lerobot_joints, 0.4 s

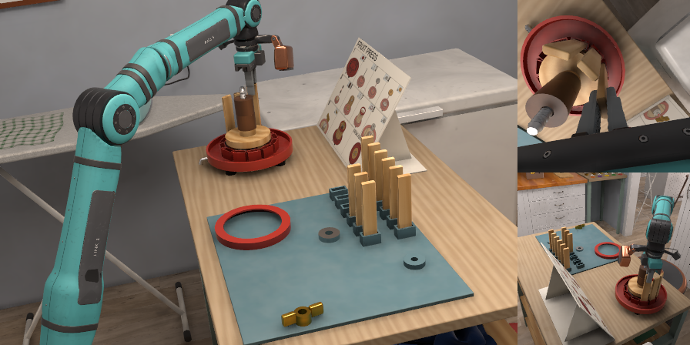R joints -49 23 61 0 96 73, 601 610 185, 0 0 -100, 41 91 0, 10. Base. Camera 486 -1265 820, 5 90 -43, 99 -11 -11
{"j1.pos": -48.5, "j2.pos": 22.7, "j3.pos": 61.3, "j4.pos": -0.1, "j5.pos": 95.9, "j6.pos": 72.9, "grip.pos": 9, "forward.pos": 0.0, "left.pos": 0.0, "turn_left.pos": 0.0}

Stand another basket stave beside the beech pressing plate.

{"j1.pos": -48.5, "j2.pos": 22.2, "j3.pos": 64.6, "j4.pos": -0.1, "j5.pos": 93.2, "j6.pos": 72.9, "grip.pos": 0, "forward.pos": 0.0, "left.pos": -0.1, "turn_left.pos": 0.0}
